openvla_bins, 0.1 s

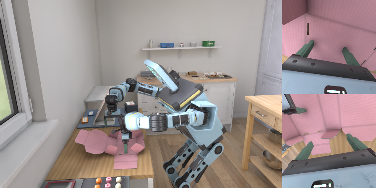R -203 240 1583, 7 96 27, -100 8 -4, 110. L -105 376 1460, 1 96 27, -5 -27 96, 94. Base. Camera 1567, -3 -96 -27

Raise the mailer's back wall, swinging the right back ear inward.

130 140 132 128 129 128 255 128 128 128 128 128 128 222 128 128 128
